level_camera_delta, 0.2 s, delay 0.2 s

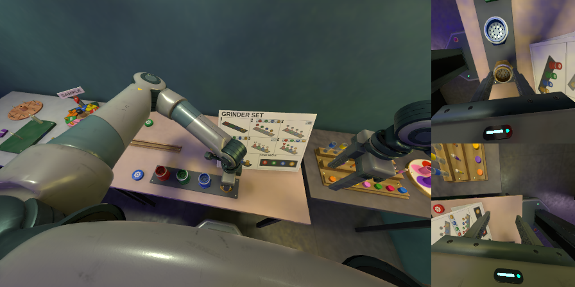R 402 465 190, 0 100 0, -38 0 -93, 74. L 53 647 234, 0 100 0, 18 0 98, 55. Base. Head 10 55. Camera 1517, 0 82 57, 100 0 0

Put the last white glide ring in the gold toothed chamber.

R500500500500500500500 L500502500500500500519 B500500500
